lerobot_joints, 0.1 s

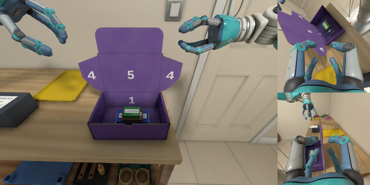R joints 34 32 -16 83 113 -67 69, 523 -127 270, 12 98 -14, 67 -19 -72, 37, tips 0 -26 122, 24 0 121, 0 24 121, -24 0 121. L joints 57 68 -51 107 107 -64 45, 456 204 268, 8 -60 -80, -100 -3 -8, 52, tips 0 33 123, 32 0 123, 0 -33 123, -32 0 123. Torso joints 582. Base. Head 0 36. Camera 165 1 333, 81 0 -58, 0 -100 0
{"right_j1.pos": 34.1, "right_j2.pos": 31.8, "right_j3.pos": -16.1, "right_j4.pos": 83.1, "right_j5.pos": 112.8, "right_j6.pos": -66.5, "right_j7.pos": 69.2, "right_grip.pos": 29, "right_thumb_x.pos": 0.0, "right_thumb_y.pos": -26.4, "right_thumb_z.pos": 121.9, "right_index_x.pos": 23.5, "right_index_y.pos": 0.0, "right_index_z.pos": 121.5, "right_middle_x.pos": 0.0, "right_middle_y.pos": 24.2, "right_middle_z.pos": 121.4, "right_ring_x.pos": -24.0, "right_ring_y.pos": 0.0, "right_ring_z.pos": 121.3, "left_j1.pos": 56.9, "left_j2.pos": 68.3, "left_j3.pos": -50.6, "left_j4.pos": 107.4, "left_j5.pos": 106.9, "left_j6.pos": -63.8, "left_j7.pos": 44.6, "left_grip.pos": 41, "left_thumb_x.pos": 0.0, "left_thumb_y.pos": 32.7, "left_thumb_z.pos": 123.4, "left_index_x.pos": 32.3, "left_index_y.pos": 0.0, "left_index_z.pos": 123.0, "left_middle_x.pos": 0.0, "left_middle_y.pos": -32.5, "left_middle_z.pos": 123.0, "left_ring_x.pos": -32.3, "left_ring_y.pos": 0.0, "left_ring_z.pos": 123.1, "t1.pos": 582.4, "forward.pos": 0.0, "left.pos": 0.0, "turn_left.pos": 0.0, "pan.pos": 0.0, "tilt.pos": 35.5}

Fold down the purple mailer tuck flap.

{"right_j1.pos": 34.4, "right_j2.pos": 31.7, "right_j3.pos": -16.2, "right_j4.pos": 82.7, "right_j5.pos": 112.5, "right_j6.pos": -66.3, "right_j7.pos": 69.2, "right_grip.pos": 35, "right_thumb_x.pos": 0.0, "right_thumb_y.pos": -28.7, "right_thumb_z.pos": 123.4, "right_index_x.pos": 28.7, "right_index_y.pos": 0.0, "right_index_z.pos": 123.5, "right_middle_x.pos": 0.0, "right_middle_y.pos": 28.6, "right_middle_z.pos": 123.4, "right_ring_x.pos": -28.4, "right_ring_y.pos": 0.0, "right_ring_z.pos": 123.3, "left_j1.pos": 51.6, "left_j2.pos": 67.5, "left_j3.pos": -47.0, "left_j4.pos": 103.0, "left_j5.pos": 114.8, "left_j6.pos": -58.3, "left_j7.pos": 46.7, "left_grip.pos": 40, "left_thumb_x.pos": 0.0, "left_thumb_y.pos": 32.4, "left_thumb_z.pos": 123.3, "left_index_x.pos": 32.0, "left_index_y.pos": 0.0, "left_index_z.pos": 123.0, "left_middle_x.pos": 0.0, "left_middle_y.pos": -32.1, "left_middle_z.pos": 123.0, "left_ring_x.pos": -31.8, "left_ring_y.pos": 0.0, "left_ring_z.pos": 123.1, "t1.pos": 582.3, "forward.pos": 0.1, "left.pos": 0.0, "turn_left.pos": 0.0, "pan.pos": 0.1, "tilt.pos": 35.5}
